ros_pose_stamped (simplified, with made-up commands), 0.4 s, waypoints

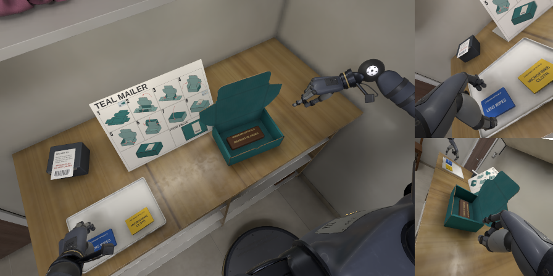R 518 -258 152, 11 25 -96, 39 88 27, 10, tips 18 48 123, 23 100 126, 5 47 123, -10 41 60, -22 40 54. L 369 612 71, 0 0 -100, -99 -10 0, 71, tips 15 -3 125, 24 -90 126, 7 -89 125, -10 -40 66, -22 -39 59. Base. Camera 145 311 870, 47 -19 -86, -39 -92 -1
right_pose: {position: {x: 0.5179, y: -0.2576, z: 0.1525}, orientation: {x: 0.204, y: 0.969, z: 0.135, w: 0.028}}
right_gripper: {position: 0.0101}
right_thumb: {thumb_x: 0.0176, thumb_y: 0.0482, thumb_z: 0.1227}
right_index: {index_x: 0.0234, index_y: 0.0997, index_z: 0.1262}
right_middle: {middle_x: 0.0055, middle_y: 0.0469, middle_z: 0.1231}
right_ring: {ring_x: -0.0104, ring_y: 0.0410, ring_z: 0.0602}
right_little: {little_x: -0.0216, little_y: 0.0403, little_z: 0.0544}
left_pose: {position: {x: 0.3690, y: 0.6117, z: 0.0707}, orientation: {x: -0.743, y: 0.669, z: 0.000, w: 0.001}}
left_gripper: {position: 0.0712}
left_thumb: {thumb_x: 0.0154, thumb_y: -0.0034, thumb_z: 0.1245}
left_index: {index_x: 0.0239, index_y: -0.0898, index_z: 0.1256}
left_middle: {middle_x: 0.0067, middle_y: -0.0895, middle_z: 0.1253}
left_ring: {ring_x: -0.0097, ring_y: -0.0404, ring_z: 0.0657}
left_little: {little_x: -0.0215, little_y: -0.0389, little_z: 0.0593}
base: {forward: 0.0000, left: 0.0000, turn_left: 0.000}

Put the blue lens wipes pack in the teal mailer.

right_gripper: {position: 0.0138}
right_thumb: {thumb_x: 0.0156, thumb_y: 0.0459, thumb_z: 0.1234}
right_index: {index_x: 0.0238, index_y: 0.1013, index_z: 0.1260}
right_middle: {middle_x: 0.0064, middle_y: 0.0487, middle_z: 0.1239}
right_ring: {ring_x: -0.0106, ring_y: 0.0412, ring_z: 0.0603}
right_little: {little_x: -0.0208, little_y: 0.0401, little_z: 0.0536}
left_pose: {position: {x: 0.3708, y: 0.6123, z: 0.0184}, orientation: {x: -0.752, y: 0.659, z: 0.000, w: 0.001}}
left_thumb: {thumb_x: 0.0155, thumb_y: -0.0030, thumb_z: 0.1245}
left_index: {index_x: 0.0239, index_y: -0.0899, index_z: 0.1256}
left_ring: {ring_x: -0.0097, ring_y: -0.0403, ring_z: 0.0658}
left_little: {little_x: -0.0214, little_y: -0.0389, little_z: 0.0593}
